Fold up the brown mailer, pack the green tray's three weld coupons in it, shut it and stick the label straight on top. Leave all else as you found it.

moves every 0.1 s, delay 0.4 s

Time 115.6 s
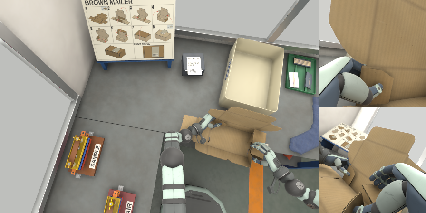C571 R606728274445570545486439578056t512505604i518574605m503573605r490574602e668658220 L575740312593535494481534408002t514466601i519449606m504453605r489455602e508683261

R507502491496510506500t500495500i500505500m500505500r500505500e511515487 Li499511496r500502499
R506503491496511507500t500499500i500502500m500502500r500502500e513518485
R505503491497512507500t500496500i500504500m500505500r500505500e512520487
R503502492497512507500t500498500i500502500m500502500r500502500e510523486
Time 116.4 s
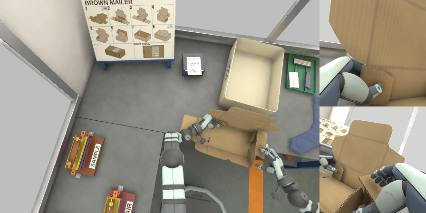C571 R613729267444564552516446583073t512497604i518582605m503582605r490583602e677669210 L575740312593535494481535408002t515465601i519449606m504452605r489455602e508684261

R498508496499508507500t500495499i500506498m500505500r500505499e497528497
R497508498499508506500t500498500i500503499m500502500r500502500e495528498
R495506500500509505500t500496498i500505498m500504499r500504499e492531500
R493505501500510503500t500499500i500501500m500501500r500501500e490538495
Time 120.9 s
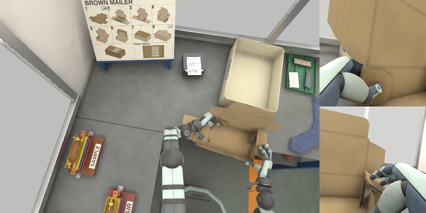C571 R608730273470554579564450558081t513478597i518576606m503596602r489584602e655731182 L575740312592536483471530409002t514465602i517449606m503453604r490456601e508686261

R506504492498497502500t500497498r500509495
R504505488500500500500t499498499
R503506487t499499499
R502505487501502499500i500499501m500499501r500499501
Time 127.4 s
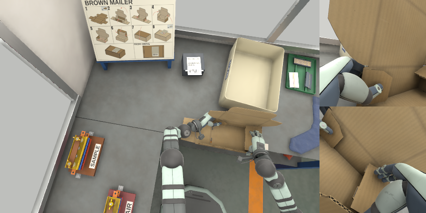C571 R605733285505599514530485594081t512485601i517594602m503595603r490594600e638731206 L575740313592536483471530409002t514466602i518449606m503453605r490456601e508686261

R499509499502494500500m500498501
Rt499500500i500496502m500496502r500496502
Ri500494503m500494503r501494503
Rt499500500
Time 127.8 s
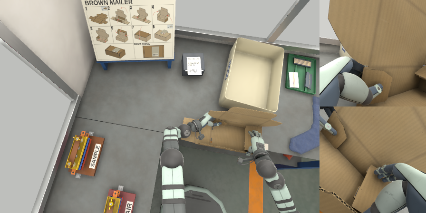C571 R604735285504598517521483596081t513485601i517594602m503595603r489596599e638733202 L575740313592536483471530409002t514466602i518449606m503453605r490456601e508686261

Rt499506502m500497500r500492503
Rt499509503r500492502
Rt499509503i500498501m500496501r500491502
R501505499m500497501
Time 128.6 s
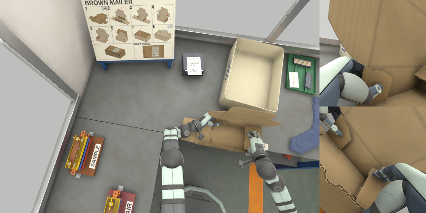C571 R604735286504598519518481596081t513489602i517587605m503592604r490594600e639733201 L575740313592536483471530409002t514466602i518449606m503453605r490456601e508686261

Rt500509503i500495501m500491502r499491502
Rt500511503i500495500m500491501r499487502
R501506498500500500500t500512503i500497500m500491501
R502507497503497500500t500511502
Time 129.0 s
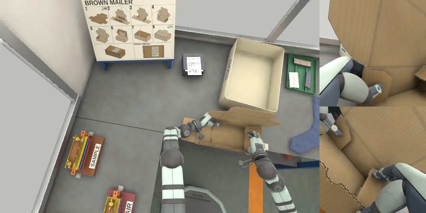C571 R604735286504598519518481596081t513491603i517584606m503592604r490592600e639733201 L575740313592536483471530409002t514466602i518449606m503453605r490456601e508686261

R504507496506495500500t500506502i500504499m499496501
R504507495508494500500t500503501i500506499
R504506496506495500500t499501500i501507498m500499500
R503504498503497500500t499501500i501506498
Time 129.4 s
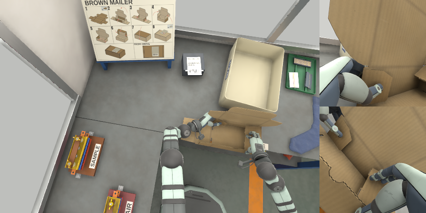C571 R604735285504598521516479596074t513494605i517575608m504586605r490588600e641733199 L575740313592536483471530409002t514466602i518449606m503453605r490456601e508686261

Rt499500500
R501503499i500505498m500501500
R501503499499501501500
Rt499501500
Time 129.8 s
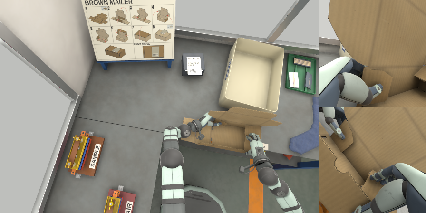C571 R605736284503595531507469595075t514494605i517578607m504585605r490586601e651730196 L575740312592536483471530409002t514466602i518449606m503453605r490456601e508686261

Re501498501
hold
Re505494506
Re506493509
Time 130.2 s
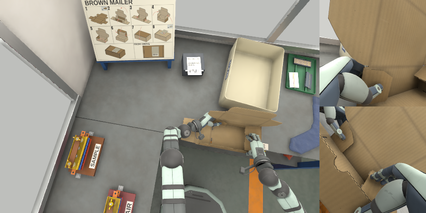C571 R605736284503595532507468595078t514492604i517580607m504585605r490586601e651730196 L575740312592536483471530409002t514466602i518449606m503453605r490456601e508686261

Re505493509
Re504493509
Re505492511
Re505490512
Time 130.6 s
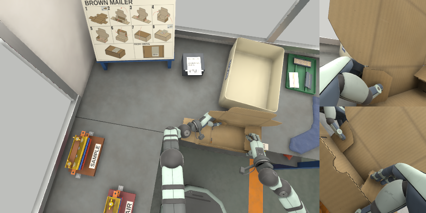C571 R604736284503595532507468594079t513491604i517580607m504585605r490586601e654726198 L575740312592536483471530409002t514466602i518449606m503453605r490456601e508686261

Re506488513
R502503499e508485514
Re509482514
Re509479515
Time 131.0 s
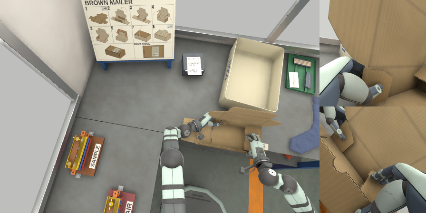C571 R604736284503595532507468594079t513491604i517580607m504585605r490586601e656721203 L575740312592536483471530409002t514466602i518449606m503453605r490456601e508686261

Re509476516
Re509475515
Re509473515
Re508471515
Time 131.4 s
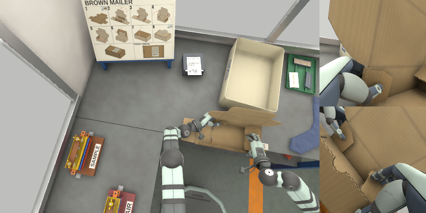C571 R604736284503595532507468594079t513491604i517580607m504585605r490586601e660713209 L575740312592536483471530409002t514466602i518449606m503453605r490456601e508686261

Re507469515
Re505469514
Re503468513
Re502468512
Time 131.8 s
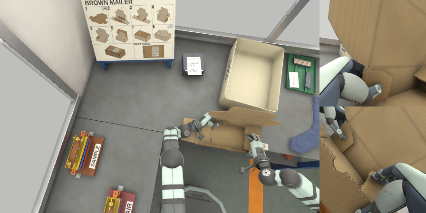C571 R604736284503595532507468594079t513491604i517580607m504585605r490586601e663702216 L575740312592536483471530409002t514466602i518449606m503453605r490456601e508686261

Re500467512
R502504498e497466512
Re494466511
R503503498498500501500e496468508
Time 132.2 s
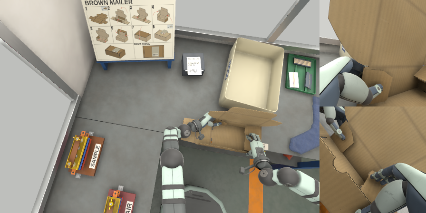C571 R604736284503595532507468594079t513491603i517580607m504585605r490585601e664688222 L575740312592536483471530409002t514466602i518449606m503453605r490456601e508686261

R504503496497496502500e508478495
R504502494496493503500
R505501494496491503500
R504500494496489503500
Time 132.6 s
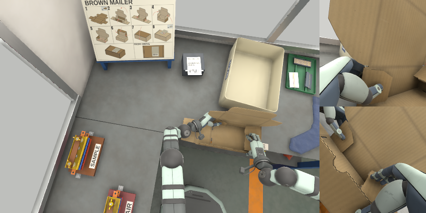C571 R604736284503595532507468594079t513491603i517580607m504585605r491585601e663674226 L575740312592536483471530409002t514466602i518449606m503453605r490456601e508686261

R504500492495486502500
R505499491495484501500t499499500i500507498m500503500r499502501
R505499493495486501500t500499500m500502500
R504500495496489501500t500499500i500507498m500502500r500503501
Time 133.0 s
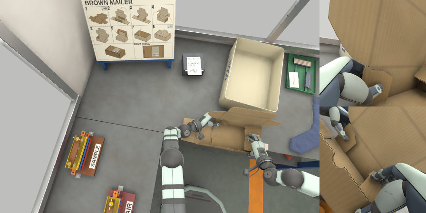C571 R605736283497596529497471595078t513492604i517580607m504585605r490586601e670670219 L575740312592536483471530409002t514466602i518449606m503453605r490456601e508686261

R503499497496490501500r500502501
R503499498496490501500
R505498499496487500500
R507498500496483499500r500499501
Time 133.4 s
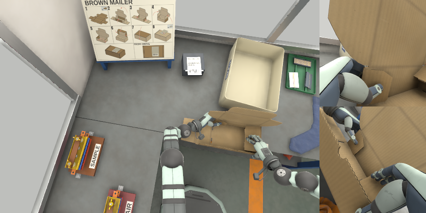C571 R607735281491597522477476594081t513491604i517584606m504587605r489588601e676669212 L575740312592536483471530409002t513466602i518449606m503453605r490456601e508686261

R507499502497482499500r500498501
R506499503497482499500
R506499504498483499500r500498500
R504499505498487499500r500498500e496501506
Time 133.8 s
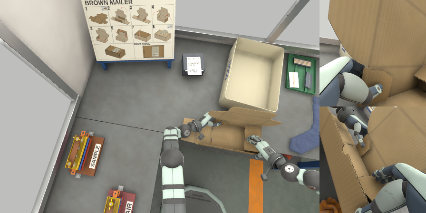C571 R609734280488598515460481590081t513491604i517587605m504588605r489591602e678667208 L575740313592536483471530409002t514466602i518449606m503453605r490456601e508686261

R500500505499496499500
R496500505499504499500
R494501504499508498500
R494501503500509498500r500500499
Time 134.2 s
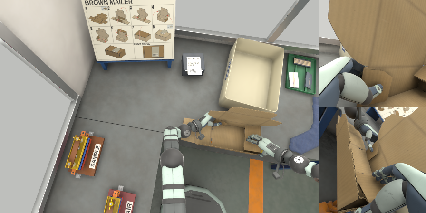C571 R612734282487599508436485575081t513491604i517587605m504588605r490588603e677666209 L575740313592536483471530409002t514466602i518449606m503453605r490456601e508686261

hold
R499500500500502499500
Rr499500500
hold
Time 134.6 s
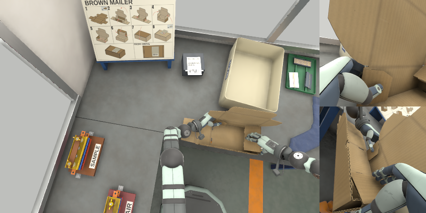C571 R610734284489599508443487581081t513490604i517587605m504588605r490588602e675666212 L575740313592536483471530409002t514466602i518449606m503453605r490456601e508685261

hold
Rr499500501
R498502500497501498500 L500504498497500501500
R498503501495502497500 L501504499495500502500
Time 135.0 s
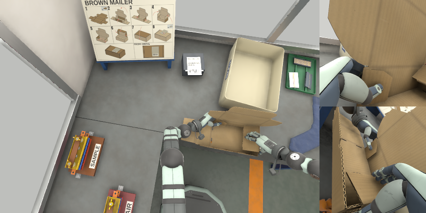C571 R610734284490599509444487582081t512490603i517587605m504588605r490589602e675665212 L575740313592536483471530409002t514466602i518449606m503453605r490456601e508685261

R498505502495502497500
R499506502496502497500t501502501
R499506500497502498500r499498501 Lt496489495i500511496
Rr499497501
Rt502506502
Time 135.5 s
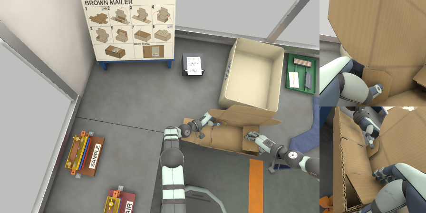C571 R610735284494600503445494583081t512488603i517587605m504588605r490590602e673664215 L575740313591536482471526408002t513466602i518449606m503453605r490456601e508684261

R500504500r499496501
R501504499499500500500t503504502i500502499m500502500r499498501
R503501498499496500500r498498501
R505497497498493501500t503503501i500503499m500503499
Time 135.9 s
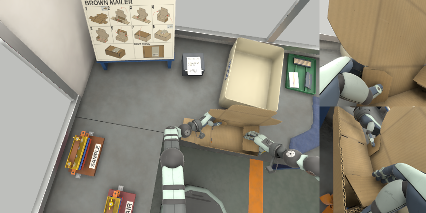C571 R609735285495600503446495584081t511489603i517587605m504588605r490591602e672664216 L575740313591536482471526408002t514466602i519449606m503453605r490456601e508684261

R504497495499499501500t502499499i500507497m500505498r498501499
R500499492499507500500t500499500i500504499m500501500r499499500
R497500491499511500500t499494497i500505497m500503498r500502498
R495501491500513500500t498497499i501500500m500497501r500495502
R494501492500515500500t499498499i500501499m500500499r501497501
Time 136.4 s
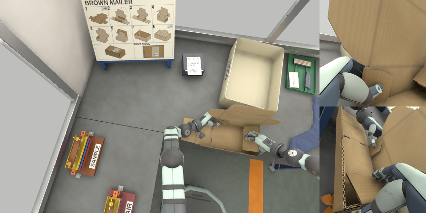C571 R611734284494600501442495581081t515491604i517589604m504592604r489592601e673663215 L575740313591536482471526408002t514466602i519449606m503453604r490456601e508684261

R493501494500515500500t499498499i500502499m500502499r500498501e494502509
R495501496500511499500t500495497i500506497m500506497r500501498
R496501498499507499500t500498499i500502499m500502499r500498500
R495500501500508499500t501500500
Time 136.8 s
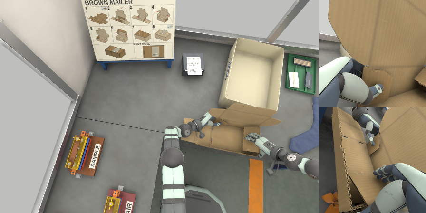C571 R609735281494600502456495589081t513487602i518592603m504592604r489595600e673663215 L575740313591536482471526408002t514466602i519449606m503453604r490456601e508684261

R494498502501510499500t501503501i500497501m500498501r499498501
R496498502500507499500t500505501i500497501m500499500r499496503
R498499502t500508503i500495502m500498501r499494503
R499499504500501500500t500508502
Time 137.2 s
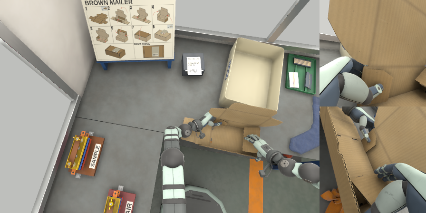C571 R607735279495600503470496595081t512483600i518595601m504595602r490596598e670662218 L575740313591536481471526408002t514466602i519449606m503453604r490456601e508684261

R499499506500501500500t500509503i500496501
R498499510500502499500t500510503i500497501m500498500r500496501
R497499511500503498500t500509503i500497501
R497499508t500513504i500494503m500495502r500495501
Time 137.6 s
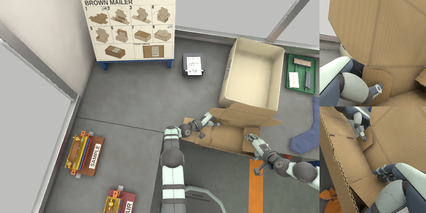C571 R606734281496600504478496597081t512486601i518590603m504593603r490593601e668661221 L575740313591536481471526408002t514466602i519449606m503453604r490456601e508684261

R498500503
hold
Rt501511502i500495501m500496501r500496500
R500501500t501515503i500493501m500493501r500493500
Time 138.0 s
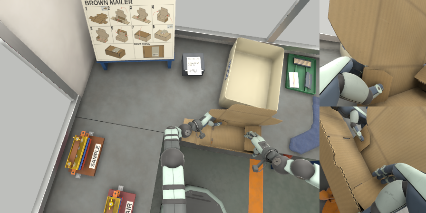C571 R605734284498600504481496598081t512492603i518586604m504591603r490589602e665660224 L575740313591536482471526408002t514466602i519449606m503453604r490456601e508684261

R501504499499498499500t501516502i500493500
R502506497499496498500t501512502i500497500
R503508496497496498500t501506501i500502500m500500499r499497501
R504509497494497499500t500492498i500508498m500501499r499498501
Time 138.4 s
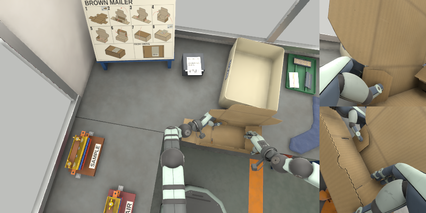C571 R605734284498600504481496598073t512497605i518579607m504586606r490586602e665660224 L575740313591536482471526408002t514466602i519449606m503453604r490456601e508684261

R505509497493497499500t499491498i500508498
R505507497494497499500t499498499i500502499m500499500r500493501
R505504496495498500500t499512502i500495501m500496500r500492501
R505503496496499500500t499521502i500489501m500494500
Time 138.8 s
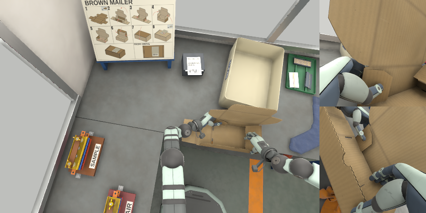C571 R605735283500600502476498597064t514503607i518577607m504581606r490586601e665660224 L575740313591536482471526408002t514466602i519449606m503453605r490456601e508685261

R504502498t499516501i500492501
Ri500495500m500497500r499495500
R501501500499501500500t499502499i500500499r499494500
Rt499497499i500502499
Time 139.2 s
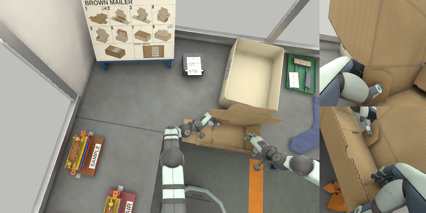C571 R607738282501600494472506596065t514502606i517578606m504580605r490581602e665660223 L575740313591536482471526408002t514466602i519449606m503453605r490456601e508684261

R500500500500500500500t499495499r500495500 Lt496488494
Rt499495499m500499500r500494500
Rt499496499i500501500
Rt499497499
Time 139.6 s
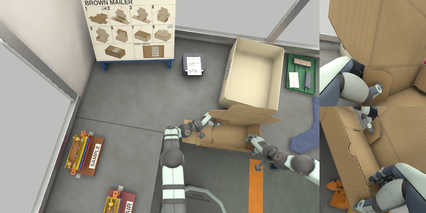C571 R608738281501600492473508596050t514511606i517572606m504576605r490577602e665660224 L575740313591536482471526408002t514466602i519449606m503453604r490456601e508684261

Ri500501500r500497500
Rt499498500
Ri500501500
hold
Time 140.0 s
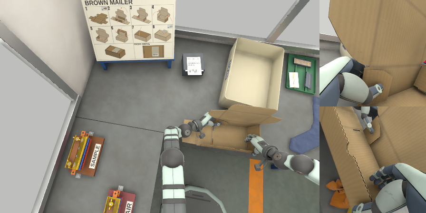C571 R608738282501600492473508596057t513504605i518574606m504575605r490573602e665660224 L575740313591536482471526408002t514466601i519449606m503454604r490456601e508684261

R502500498501498500500t499499500i500502500m500501500r499499500
R504500496502495500500r499501500
R506500494502493501500t500496499i500505499m500506500r499507500
R506500495502491501500t500494500i500507500m500504500r500505500e512509489
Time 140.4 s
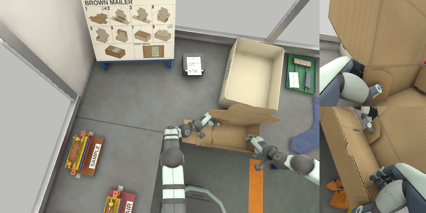C571 R608738282501600492473508596060t513502605i518575606m504575605r490573602e665660224 L575740313591536482471526408002t514466601i519449606m503454604r490456601e508684261

R507501497502487501500t500496500i500505500m500505500r500507500e511508489
R509502499501484502500t500496500i500504500m500502500r499506500e510506489
R509501501500483502500m500505500r499508500
R508501503500483501500t500498500i500503500m500502500r499506500
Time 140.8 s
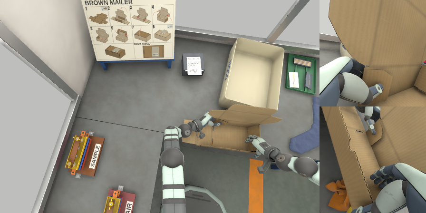C571 R610738280501600495463505593069t513498605i518580606m504579605r490578602e669662219 L575740313591536482471526408002t514466601i519449606m503454604r490456601e508684261

R506501504500485501500t500501500i500499500r499503500
R504501506500486501500t500501500i500499500r499502500
R503502507500486500500t500503500i500497500m500496500r499500500
R502502508500487500500t500504500i500496500m500495500
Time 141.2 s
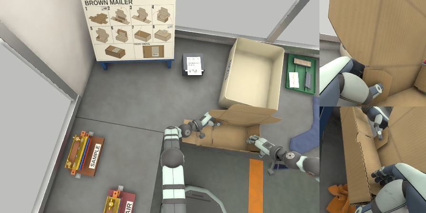C571 R614739281500600497441503581078t513494605i518585605m504583605r490587602e673664216 L575740313591536482471526408002t514466601i519449606m503454604r490456601e508684261

R501501507501487500500t500507500i500496500m500495500r500499500
R501502505501486500500t500507500i500496500m499501500
R500503505501486500500t500507499i500496500
R500503505500486500500t500501499i500496500
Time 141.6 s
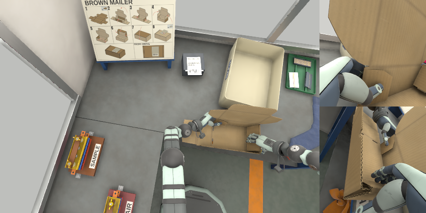C571 R615740284500600497425502566072t513497605i518581606m504580605r489589602e671664218 L575740313591536482471526408002t514466601i519449606m503454604r490456601e508684261

R499503505500485501500t500502500i500494500
R499502505501486501500t500505500i500496500
R500503505501486500500i500502500
R500503505501486500500
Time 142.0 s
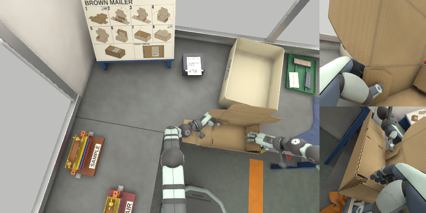C571 R615741286501600498413501549061t513505604i518576606m503581605r490588602e668663221 L575740313591536482471526408002t515466601i519449606m503454604r490456601e508684261

R500503505501486500500t500505500
R500502505501486500500
R500501503500489500500i500501500
Rt500503500
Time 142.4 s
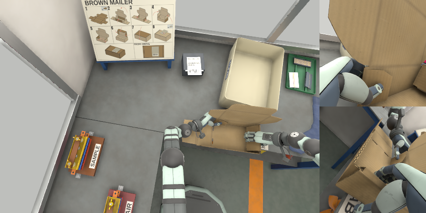C571 R615742289500600500404500529057t513509604i518576606m503581605r490588602e663663226 L575740313591536482471526408002t515466601i519449606m503454604r490456601e508684261

hold
R500500499t500502500
Rt500502500
R500500499i500501500
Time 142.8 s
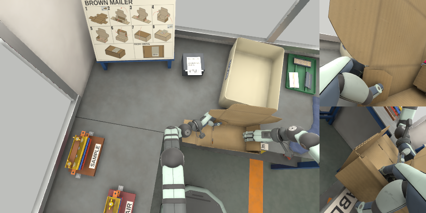C571 R615743291500600500401500514054t513513605i518578605m503581605r490588602e658663230 L575740313591536482471526408002t515466601i519449606m503454604r490456601e508684261

Rt500502500i500501500
hold
Rt499502500
hold
Rt500502500
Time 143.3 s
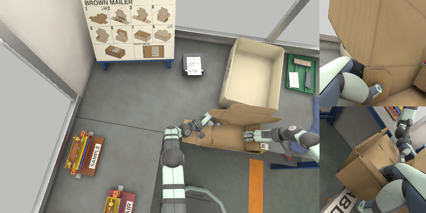C571 R615743291500600500401500514052t513516605i518580605m503581605r490588602e658663230 L575740313591536482471526408002t515466601i519449606m503454604r490456601e508684261

Rt500502500
hold
Rt500502500
Rt500502500
hold
Rt500502500
Rt500502500
hold
Rt500502500
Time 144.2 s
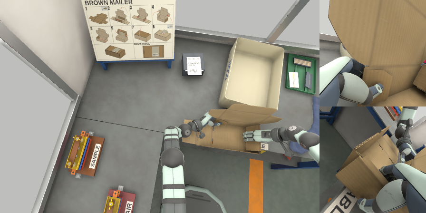C571 R615743291500600500401500514046t513522605i518580605m503581605r490588602e658663230 L575740313591536482471526408002t515466601i519449606m503454604r490456601e508684261

hold
Rt500499500
Rt501512496i500491501m500495500r500497501
Rt502525490i499483501m501491500r500495501
Rt504533483i499477499m501488499r500494501
Rt503529486r500495501
R498498501t502528486i499480497m500492499r500496500
R498498501i499480497m500492499r500497500
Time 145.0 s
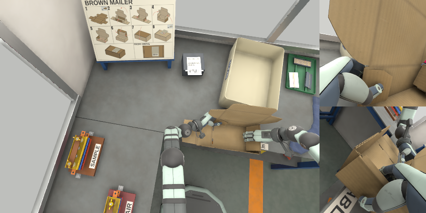C571 R616743290500600500401500514034t514528603i518574606m503575605r490584603e658663230 L575740313591536482471526408002t515466601i519449606m503454604r490456601e508684261

Rt502528486i500479497m500491499r500498500
R498498500i500480497m500492499r500497500
R499498500
Rr500497500
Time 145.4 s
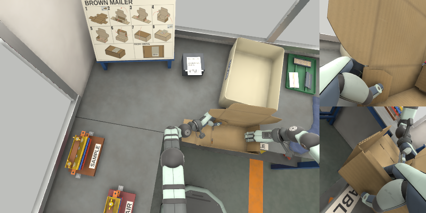C571 R616744290500600500401500514029t514531602i518572606m504572605r490579603e658663230 L575740313591536482471526408002t515466601i519449606m503454604r490456601e508684261

R499498500r500497499
R500498500
Rr500496499
R500498500r500495500
Rt501526486r500494500
R501498499
